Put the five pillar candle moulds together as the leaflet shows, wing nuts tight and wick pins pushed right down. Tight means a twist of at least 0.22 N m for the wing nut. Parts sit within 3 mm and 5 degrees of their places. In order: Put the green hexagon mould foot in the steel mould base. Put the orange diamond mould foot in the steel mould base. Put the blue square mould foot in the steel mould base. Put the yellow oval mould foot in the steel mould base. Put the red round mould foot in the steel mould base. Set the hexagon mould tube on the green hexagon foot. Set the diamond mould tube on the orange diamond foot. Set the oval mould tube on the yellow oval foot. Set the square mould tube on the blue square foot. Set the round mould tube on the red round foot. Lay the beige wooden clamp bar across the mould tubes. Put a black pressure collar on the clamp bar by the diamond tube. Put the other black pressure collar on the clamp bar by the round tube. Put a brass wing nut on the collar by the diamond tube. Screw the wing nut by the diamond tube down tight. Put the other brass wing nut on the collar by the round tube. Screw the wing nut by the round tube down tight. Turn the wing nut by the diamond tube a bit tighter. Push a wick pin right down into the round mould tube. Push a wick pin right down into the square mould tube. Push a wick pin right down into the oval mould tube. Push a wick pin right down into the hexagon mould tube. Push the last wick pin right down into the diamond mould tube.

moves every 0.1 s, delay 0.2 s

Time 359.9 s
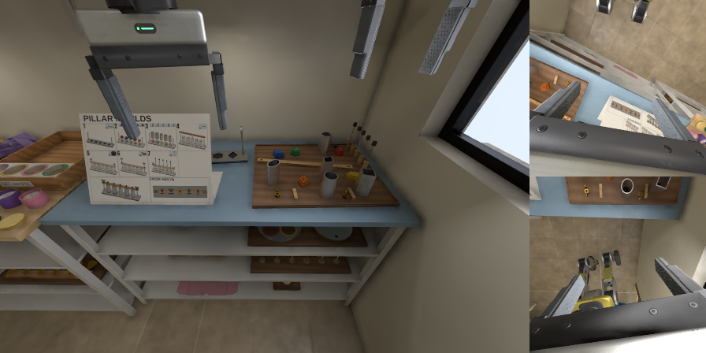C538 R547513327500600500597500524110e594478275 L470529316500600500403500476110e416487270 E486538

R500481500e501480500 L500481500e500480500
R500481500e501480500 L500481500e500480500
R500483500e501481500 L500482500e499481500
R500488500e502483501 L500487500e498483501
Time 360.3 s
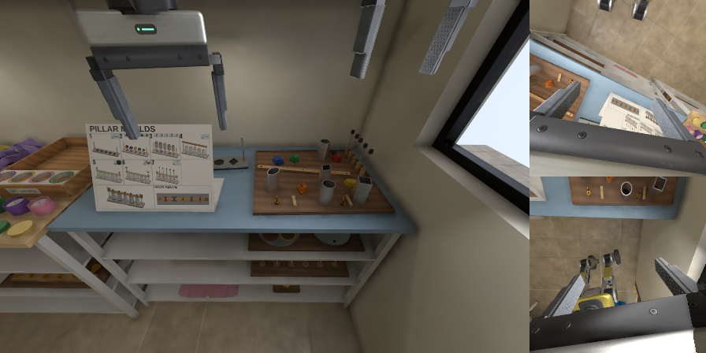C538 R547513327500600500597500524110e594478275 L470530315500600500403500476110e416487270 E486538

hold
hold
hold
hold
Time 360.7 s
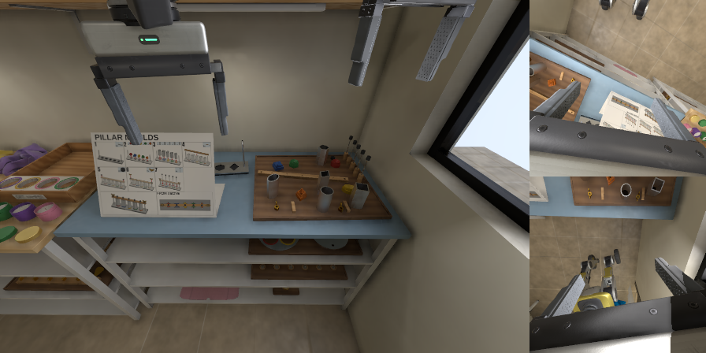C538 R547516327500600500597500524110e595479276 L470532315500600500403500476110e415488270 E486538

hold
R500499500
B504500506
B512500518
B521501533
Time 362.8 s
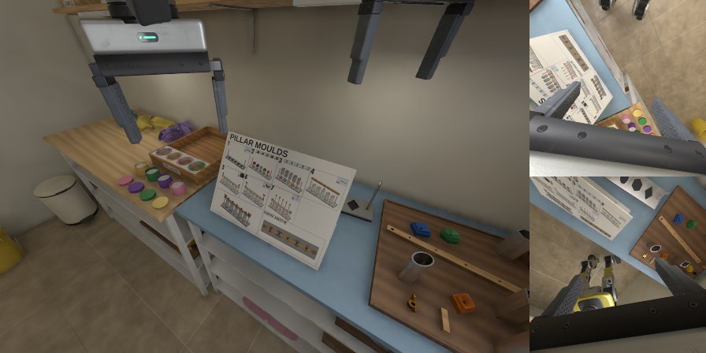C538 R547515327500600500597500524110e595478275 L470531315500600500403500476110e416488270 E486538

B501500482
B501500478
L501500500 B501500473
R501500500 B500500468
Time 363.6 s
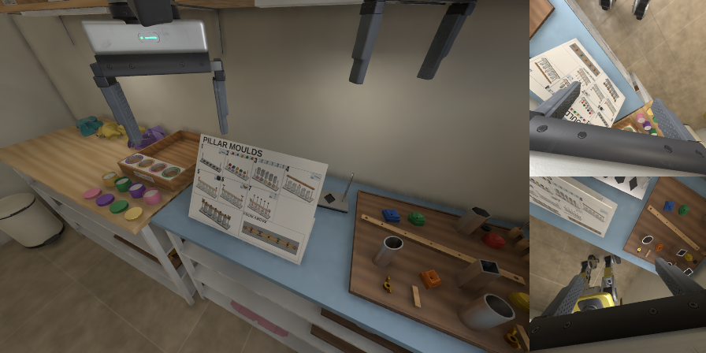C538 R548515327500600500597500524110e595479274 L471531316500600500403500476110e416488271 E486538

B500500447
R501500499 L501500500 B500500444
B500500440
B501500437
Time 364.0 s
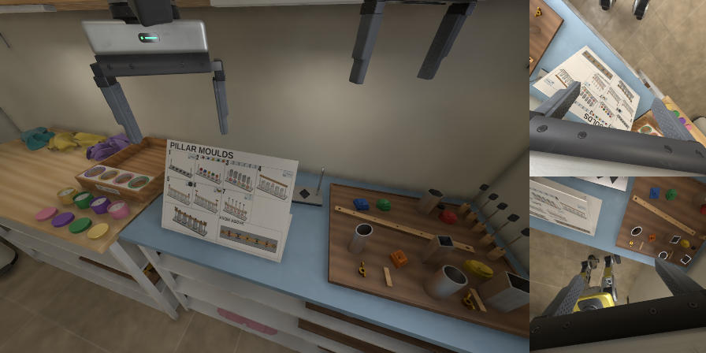C538 R548515327500600500597500524110e596479273 L471531316500600500403500476110e417488272 E486538

B501500434
B501500431
B500500428
B500500425
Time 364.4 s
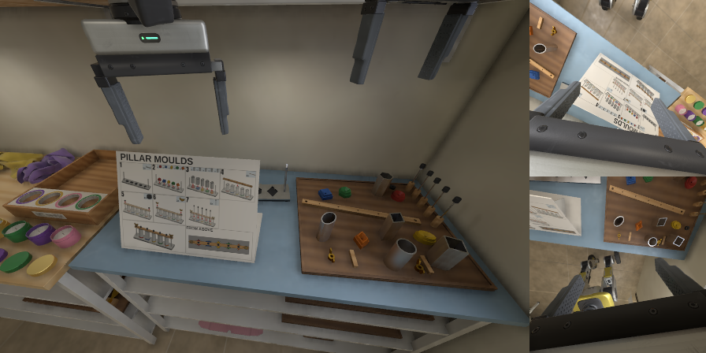C538 R548515327500600500597500524110e596479273 L471531316500600500403500476110e417488272 E486538

B500500423
B501500421
B501500419
B501500418
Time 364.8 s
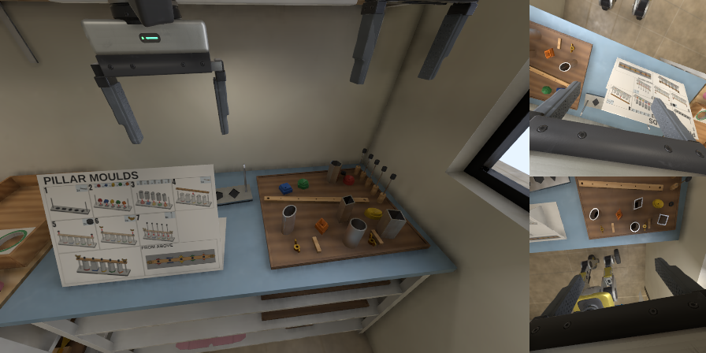C538 R548515327500600500597500524110e596479272 L471531316500600500403500476110e417488273 E486538

L501500500 B500500417
B500500416
B501500414
B501500414
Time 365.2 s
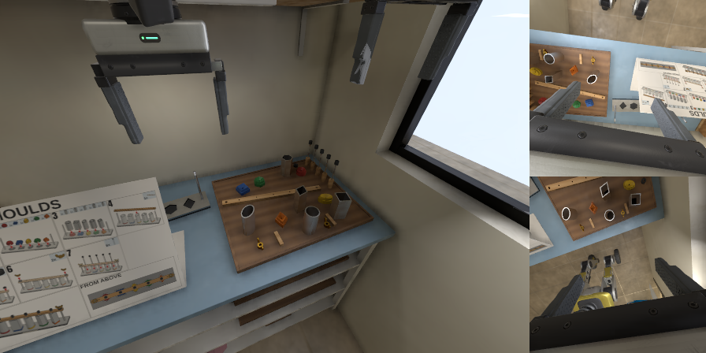C538 R548515327500600500597500524110e597479272 L471531316500600500403500476110e418488273 E486538

B501500414
B500500414
B500500414
B501500414
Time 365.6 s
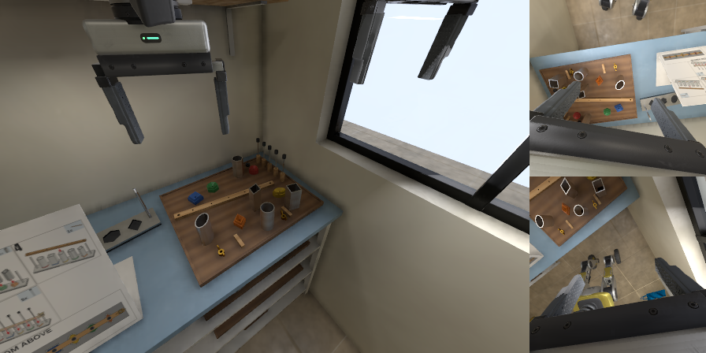C538 R548515327500600500597500524110e597479272 L471531316500600500403500476110e418488273 E486538

B501500415
B501500417
B501500418
B501500419
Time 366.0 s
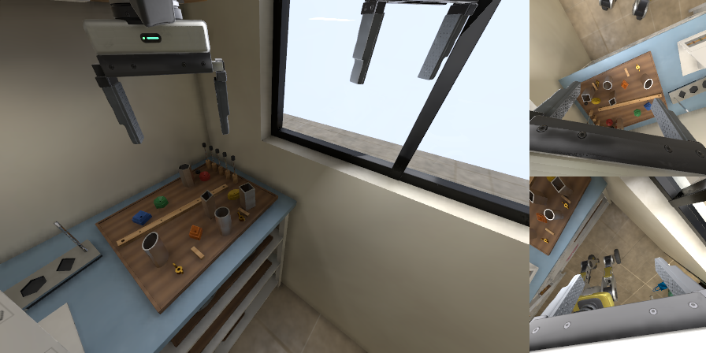C538 R548515327500600500597500524110e597479272 L471531316500600500403500476110e418488273 E486538

R500500500 B500500421
B500500423
B500500426
B501500428
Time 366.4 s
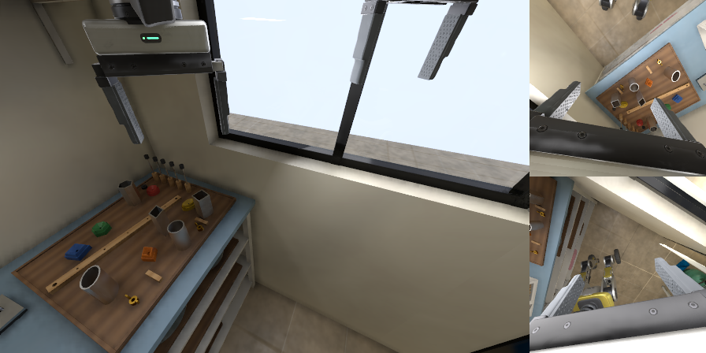C538 R548515327500600500597500524110e596479272 L471531316500600500403500476110e418488273 E486538

B501500431
B501500434
B500500437
B500500440
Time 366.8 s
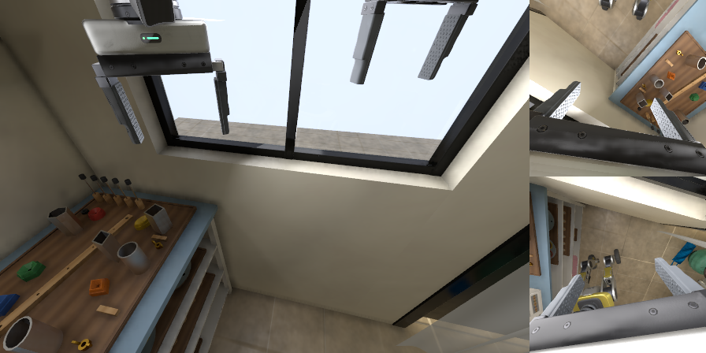C538 R548515327500600500597500524110e596479273 L471531316500600500403500476110e417488272 E486538

B500500444
L499500500 B501500447
B501500451
B500500455
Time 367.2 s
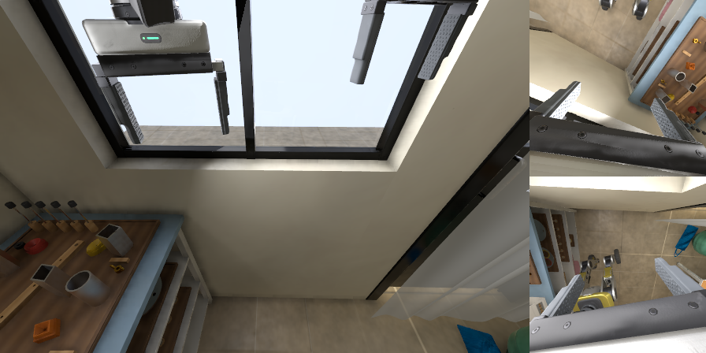C538 R548515327500600500597500524110e596479273 L471531316500600500403500476110e417488272 E486538

R499500500 B500500460
B500500464
B501500468
L499500500 B501500473
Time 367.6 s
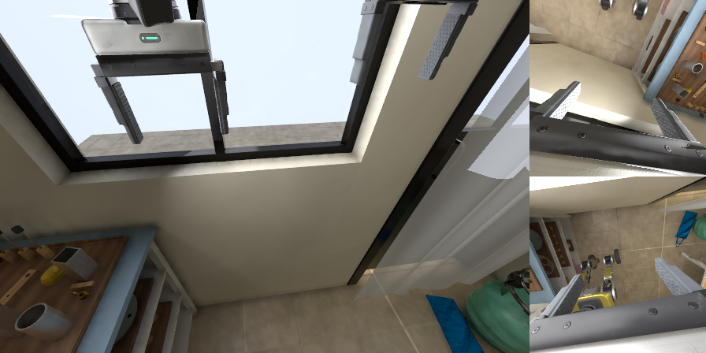C538 R548515327500600500597500524110e595479274 L471531316500600500403500476110e416488271 E486538

B500500478
B500500482
R499500500 B500500486
R499500501 B500500491
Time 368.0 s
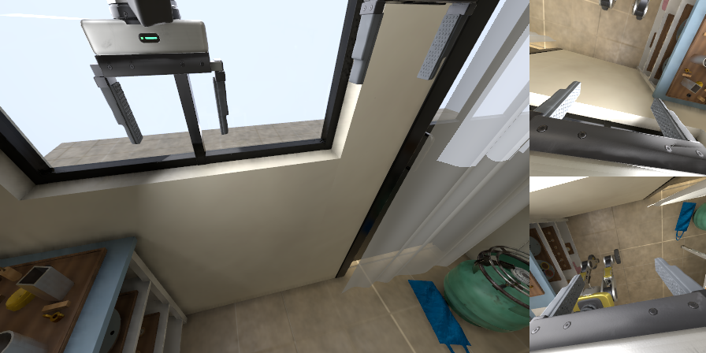C538 R547515327500600500597500524110e595479275 L471531316500600500403500476110e416488271 E486538

hold
hold
hold
hold
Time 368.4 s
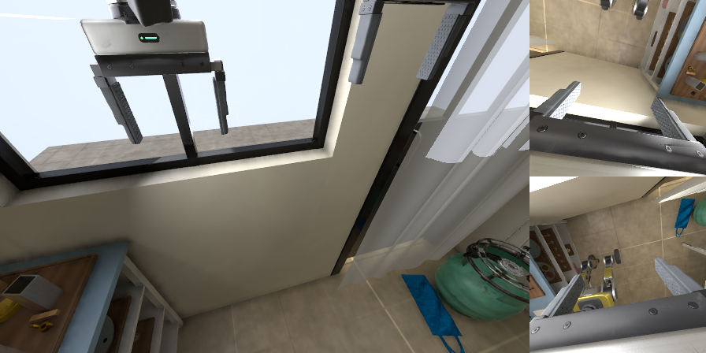C538 R547515327500600500597500524110e594478275 L471531316500600500403500476110e416488270 E486538

hold
E513501
E538503
E572507
E603510
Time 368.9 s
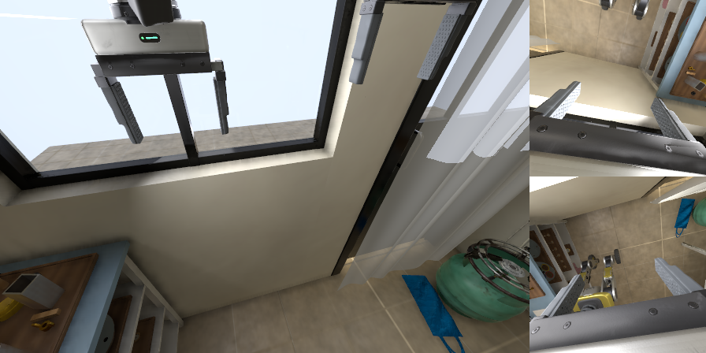C538 R550515326500600500598500521110e596478273 L473531316500600500402500479110e417488272 E487538

E626512
E637512
E633512
E616510
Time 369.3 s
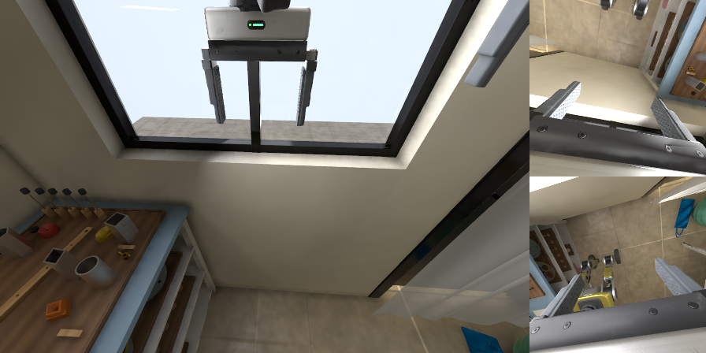C541 R586514295500600500597500477110e605478228 L513530320500600500403500523110e443487304 E512541

E586508
E551505
hold
hold
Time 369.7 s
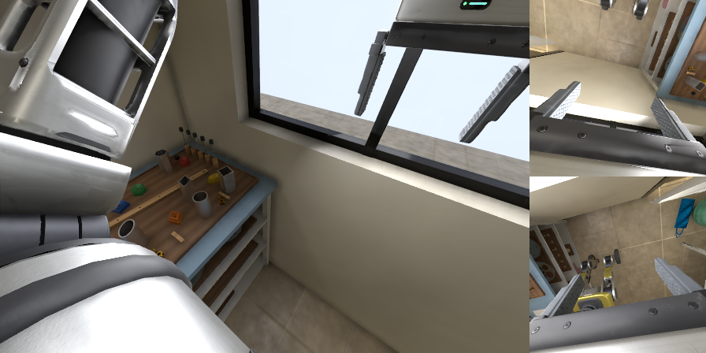C543 R607513248500600500576500435110e592477180 L553530304500600500424500565110e484486323 E540543

hold
hold
hold
hold
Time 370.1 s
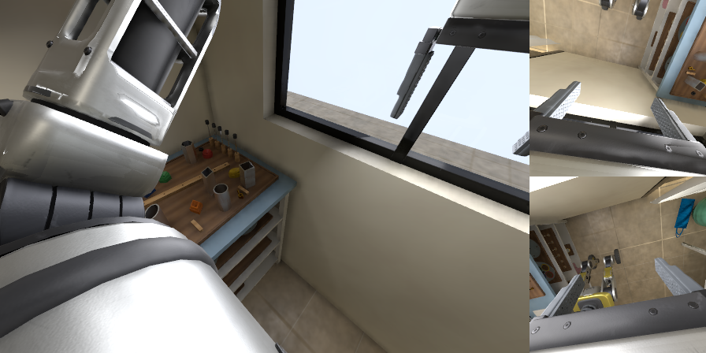C543 R608513243500600500572500431110e589477175 L557529301500600500428500569110e489486323 E543544

L490505505500499500460
R499501500 L479511511500497500460
R496502500 L468516518500495500463
R495502499 L461520522500493500500
R495503498 L457522523500491500500e455511517
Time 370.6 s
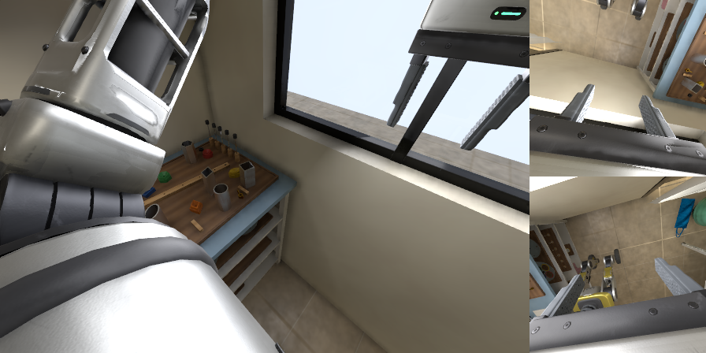C543 R607514243500600500572500431110e589477175 L549534306500600500425500566069e480488328 E543544

R494504498 L457523523500490500500e453512514
R493504498 L457522523500489501500e454516512
R492505498 L457522523500489501500e454520509
R491506497 L456522524500489501500e453522506
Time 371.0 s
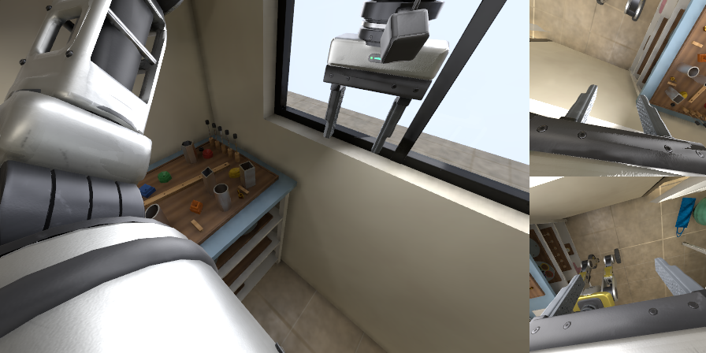C543 R604515242500600500572500431110e589477173 L530544316500600500416500554062e460494335 E543544

R490506497 L456522523500489500500e453524502
R490507497 L457522523500488500500e454526499
R490507497 L457523523500488501500e456529496
R489507496 L457523523500488501500e457531492
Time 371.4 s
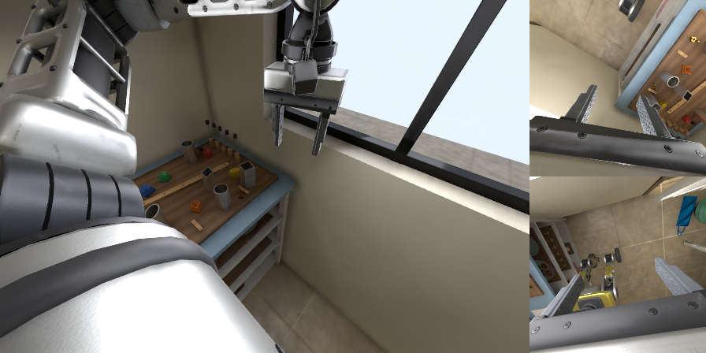C543 R600518241500600500572500431110e589478171 L511553327501600500408501539062e439505337 E543544

R488508496 L457522523500487501500e458532488
R487508496 L457522524500487500500
R487508496 L457522524500487500500
R487508496 L457523523500487501500
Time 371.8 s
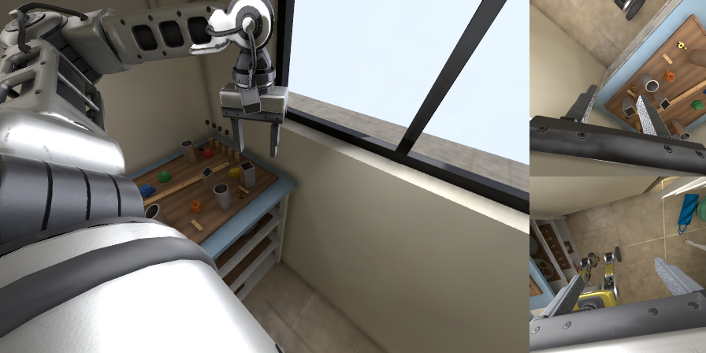C543 R595521239500600500572500431110e588478168 L492563337501600500402501520062e421519332 E543544

R488508496 L457522523501487501500
R488509496 L457522524501487501500
R487509496 L456522524500487501500
R487508497 L457523524500488500500e484524477
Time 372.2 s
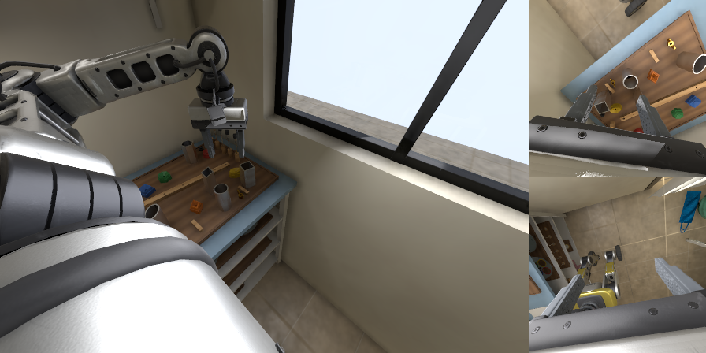C543 R589525238500600500572500431110e588479166 L473573348500600500400500500062e407534322 E543544

R487508497 L457522524501488500500e486519478
R488508496 L457522524501487501500e488513480
R488508496 L456522524500487501500e490508483
R488507496 L457522524500488500500e493506487
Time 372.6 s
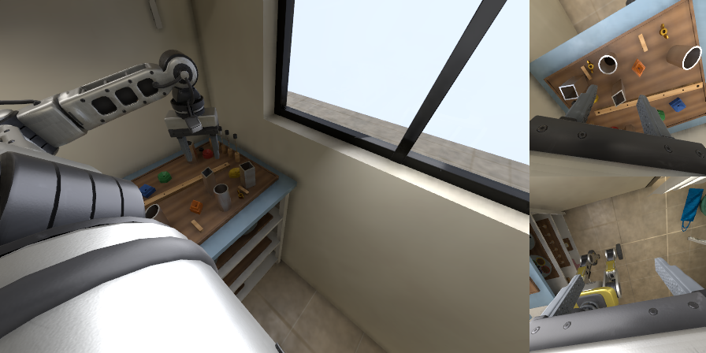C543 R584529236500600500572500431110e587480164 L454584358500600500402500481062e401542312 E543544

R489507497 L457522524501488501500e495506490
R490507497 L457522524501488501500e497505493
R490507497 L457522524501489500500
R491506497 L457522524501489500500
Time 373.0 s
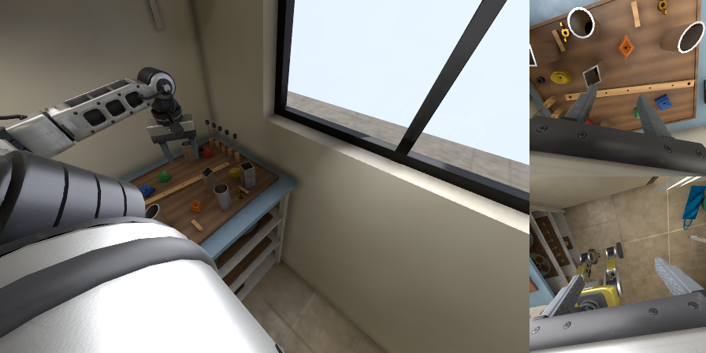C543 R579532235500600500572500431110e587480163 L435593368500600499407500463062e398545307 E543544

R492505498 L457522525500490500500
R493504498 L458522525500490500500e506497511
R494504498 L459522524501491501500e508497515
R494504498 L464521522501492500500e509491515
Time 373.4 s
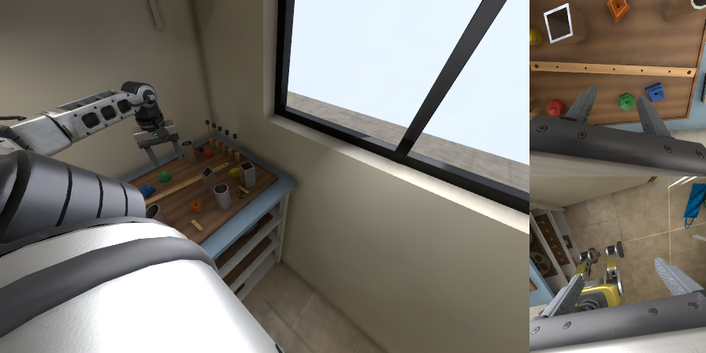C543 R575535234500600500572500431110e586480162 L416604379500600499414500449062e399544310 E543544

R496503499 L471519518501494500500e510486518
R498501500 L483517512501496501500e509486514
R498501500 L494515506e507490510
L499509503
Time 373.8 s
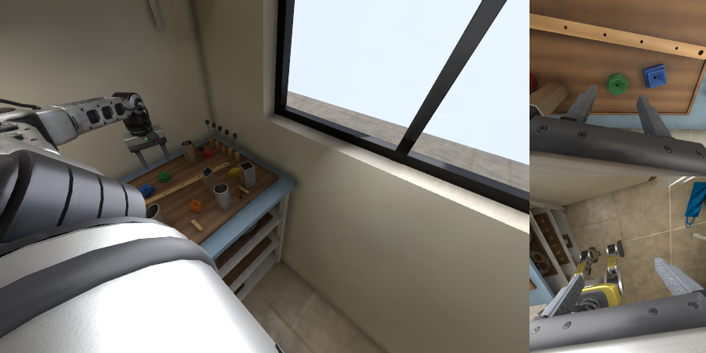C543 R573535233500600500572500431110e586480162 L404612386500600499419499441062e403538317 E543544

hold
hold
hold
L501510500
L501521501501500499500
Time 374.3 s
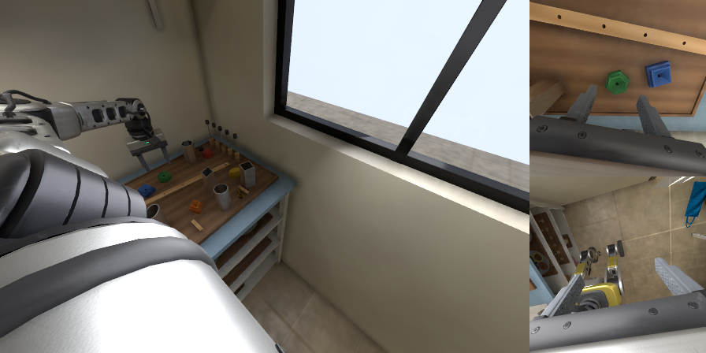C543 R573536233500600500572500431110e586480162 L403615387500600500419499441062e404537318 E543544

L500527501
L499528501
L499522501
L500515500
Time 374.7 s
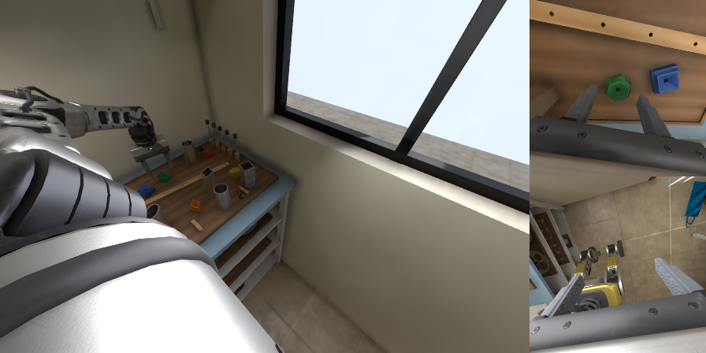C543 R573536233500600500572500431110e586480162 L403624387501600500419501441062e410534324 E543544

L501507500
R500500499 L500502500
hold
hold
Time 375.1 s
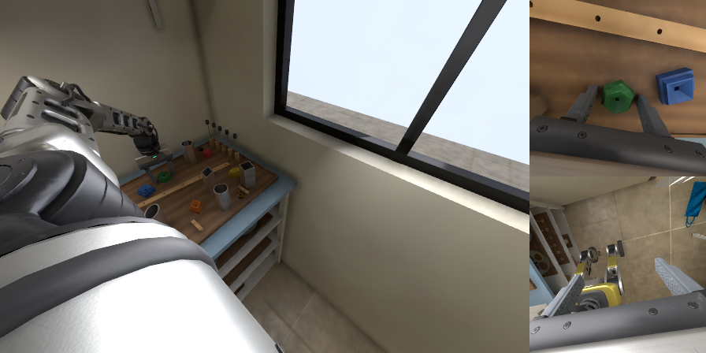C543 R573536233500600500572500431110e586480162 L403630387500600500419501441062e413534328 E543544

L500500500500499500470
L500500500
L500500500500500500500
hold
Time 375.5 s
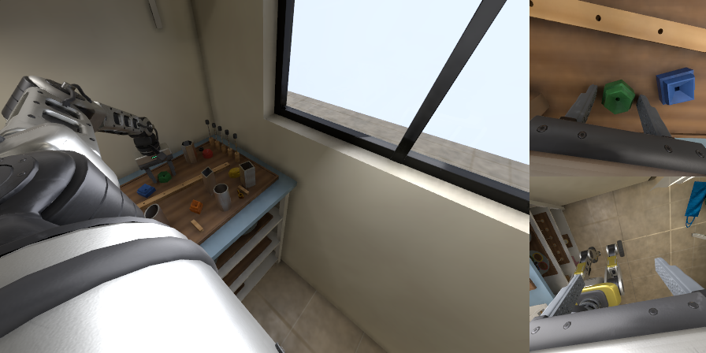C543 R573536233500600500572500431110e586480162 L403629387500600500420501440043e413534328 E543544

hold
hold
L500488500
L501474500
Re500500499 L502460499e477500476
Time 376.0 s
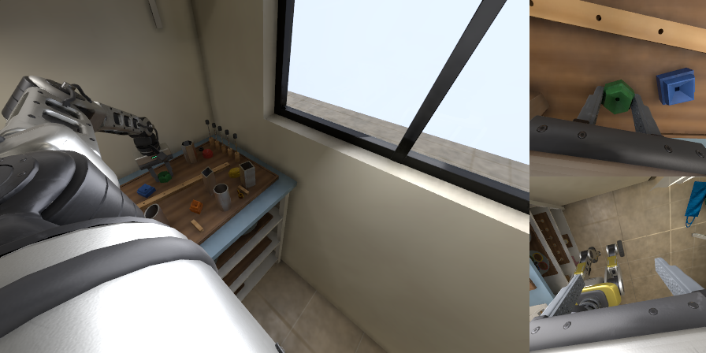C543 R573536233500600500572500431110e586480162 L403628387500600500420500441043e412534326 E543544

L501451497500499500500
L501442496499498500500
L502443494500498500500
L504450492
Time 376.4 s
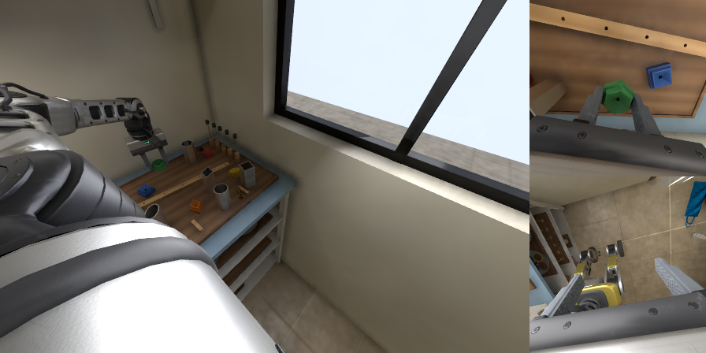C543 R573536233500600500572500431110e586480162 L404607386501600501421501439043e402534316 E543544

L504456492499499500500
L504467493499499500500e497503495
L504479495
L503490497
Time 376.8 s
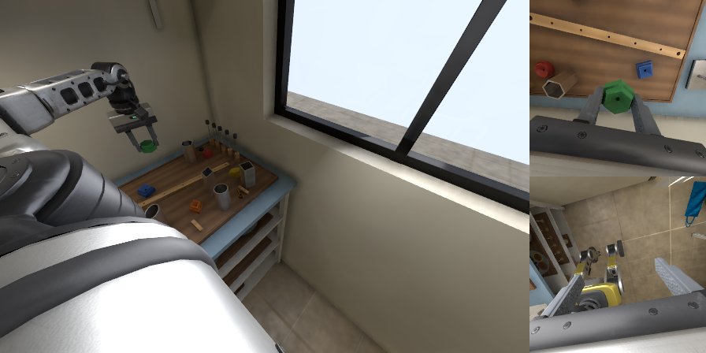C543 R573536233500600500572500431110e586480162 L405588383500600501422501438043e398535311 E543544

hold
hold
hold
hold
B499500501
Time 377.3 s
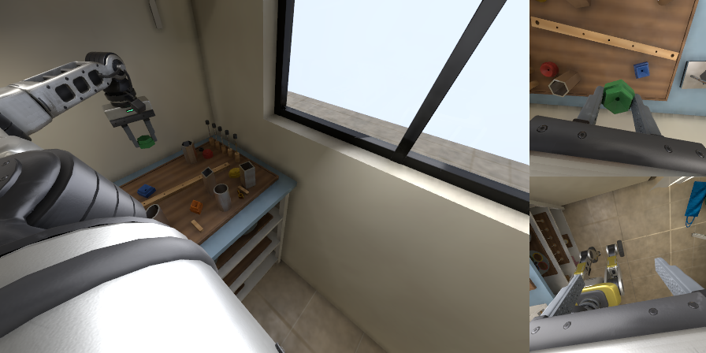C543 R573536233500600500572500431110e586480162 L406586382500600501422501438043e398535310 E543544

B492500505
B480500512
B465499521
L497499498 B453499529
R498499499 L497499498 B445498534
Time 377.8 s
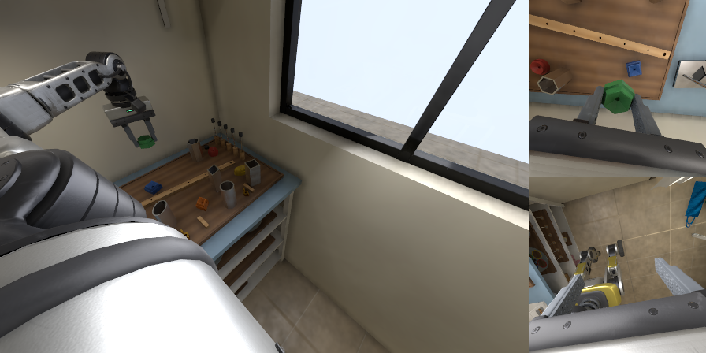C544 R573536233500600500572500431110e585480161 L406586382500600500422500438043e398535310 E543544

B441498536
B441498536
B446499534
B454499529
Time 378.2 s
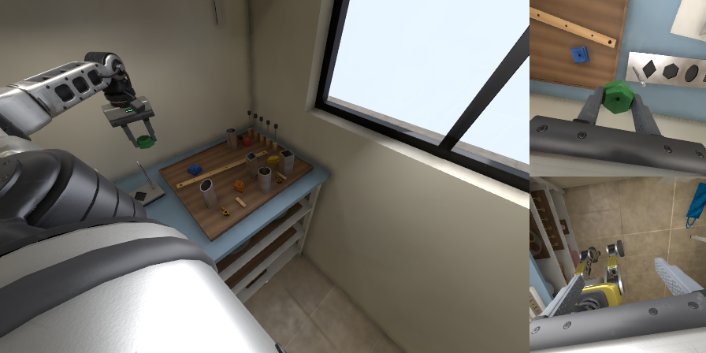C543 R573536233500600500572500431110e586480162 L405586382501600501422501438043e398535310 E543544

B465499522
L502500501 B478499514
R502501500 L503500501 B492500505
hold
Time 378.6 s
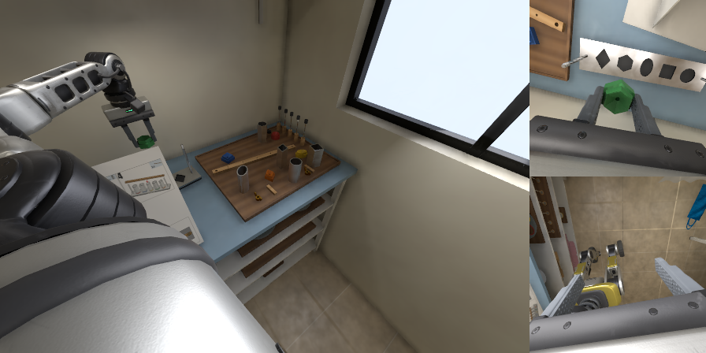C543 R573536233500600500572500431110e586480163 L406586382501600501422501438043e399535310 E543544

hold
hold
hold
hold
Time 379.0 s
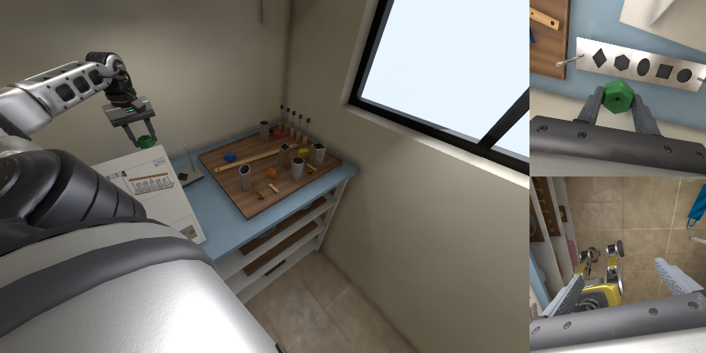C543 R573536233500600500572500431110e586480162 L406586382500600500422501438043e398535310 E543544

hold
hold
L500501499
L502509497
L504519494
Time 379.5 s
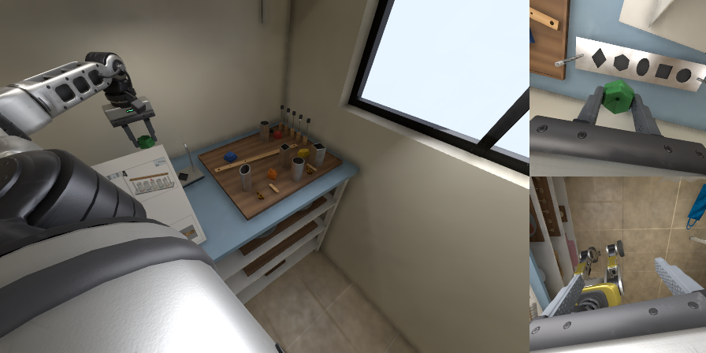C543 R573536233500600500572500431110e586480162 L406586382500600501422501438043e398535310 E543544

L505530492500499500500
L505539491
L504544492500498500500e499505497
L503545494
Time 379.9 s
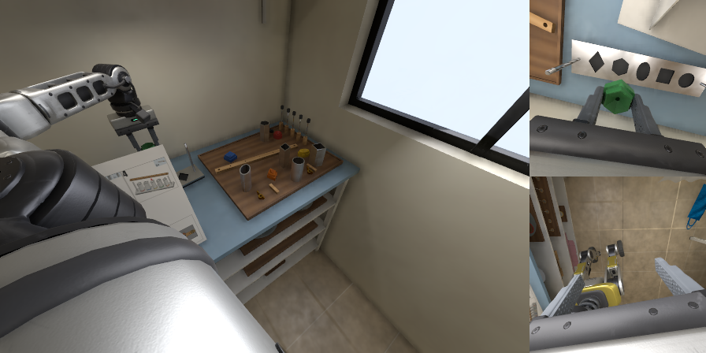C543 R573536233500600500572500431110e586480162 L408596379500600500422500437043e397535308 E543544

L501540497500499500500
L500534499500499500500
L500525500
L500516500
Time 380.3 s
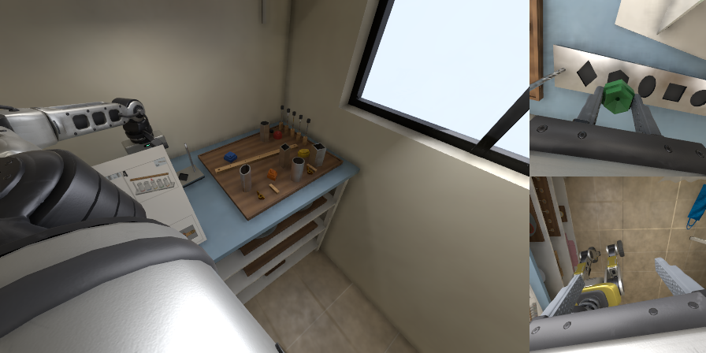C543 R573536233500600500572500431110e586480162 L408615377500600500423500436043e399536310 E543544

L500507500
L500502500
L500500500
hold
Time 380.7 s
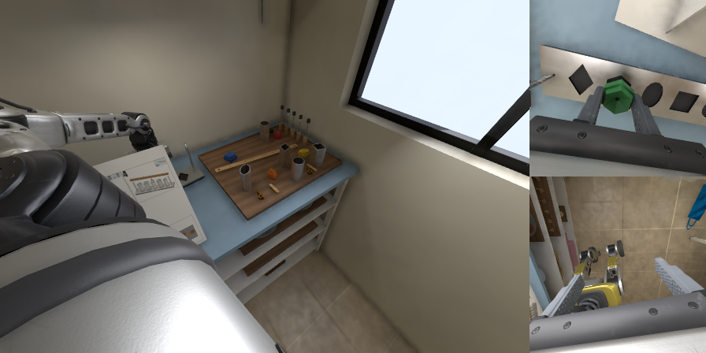C543 R573536233500600500572500431110e586480162 L408621377500600500424500435043e400536312 E543544

L500501500
L499508501
L498516502
L498517502
L498514501
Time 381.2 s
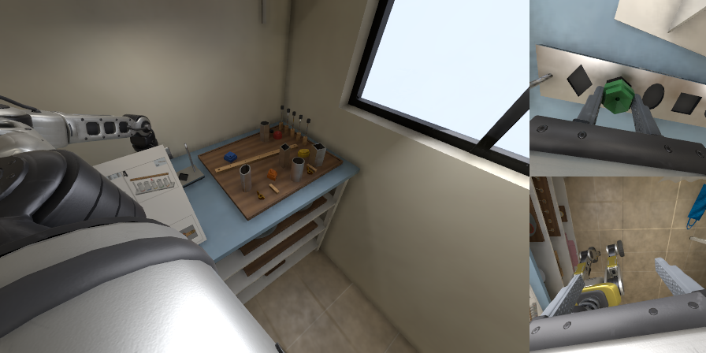C543 R573536233500600500572500431110e586480162 L408625377500600500424500435043e401536314 E543544

L499510500e506495511
L499507500e505495507
L500504500
hold
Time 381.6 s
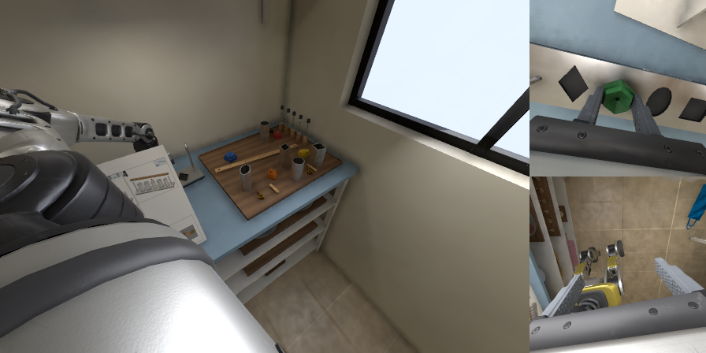C543 R573536233500600500572500431110e586480162 L407630378500600500424500435043e404534318 E543544

L500500500
hold
L500500500500500500510
hold
hold
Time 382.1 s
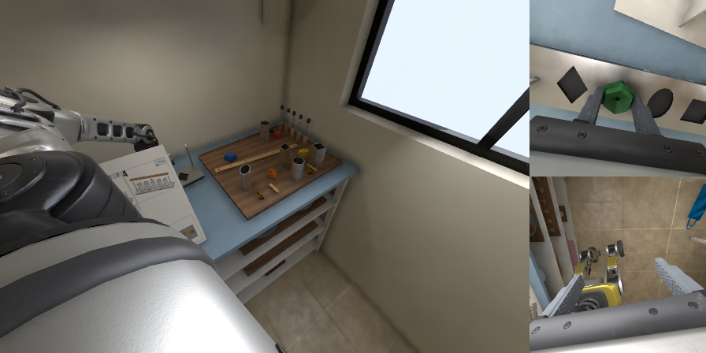C543 R573536233500600500572500431110e586480162 L407630378500600500424500435045e404534318 E543544

hold
L500498500
L500489500
L502477500
L509467501499499500500
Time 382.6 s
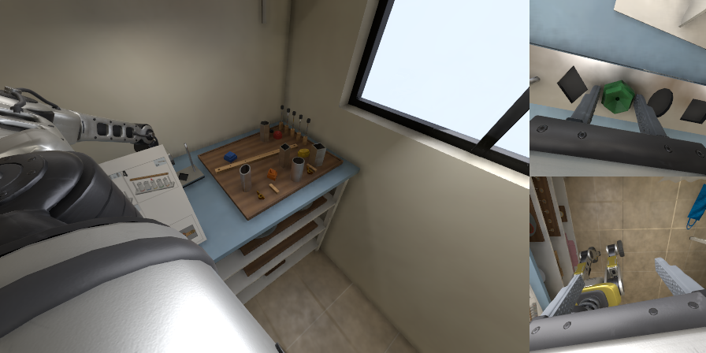C543 R573536233500600500572500431110e586480162 L407629378500600500424500435053e403534317 E543544

L519463502499498500500
L532468504499497499500
L544476506499497499500
L551481507498497499500
